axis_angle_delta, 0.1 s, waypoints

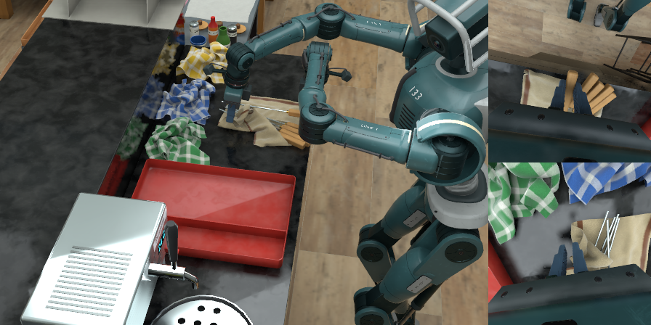R 605 -68 58, 13 0 -99, 0 -100 0, 13. L 373 -132 47, 1 1 -100, 2 100 1, 16. Base. Camera 341 1548 1359, 10 -73 -67, -99 -15 1

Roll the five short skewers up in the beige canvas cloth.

right position: -0.2 0.1 0.5; rotation: 0.01 -0.97 0.22 0.5; gripper: 1.8
left position: 0.0 0.0 0.0; rotation: -0.95 0.15 -0.26 0.7; gripper: 0.9
base: 0.0 0.0 0.0
